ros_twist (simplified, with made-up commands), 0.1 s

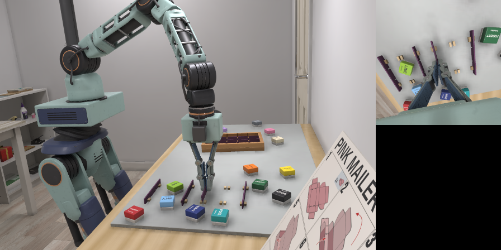R 530 -287 44, 0 -1 -100, 100 2 0, 2. Base. Camera 706 -1052 401, -26 93 -24, 97 25 -8

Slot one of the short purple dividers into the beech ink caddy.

twist: {linear: {x: 0.032, y: 0.159, z: 0.095}, angular: {x: 0.00, y: 0.00, z: 0.00}}
gripper: {position: 0.000}
cmd_vel: {linear: {x: 0.000, y: 0.000}, angular: {z: 0.00}}
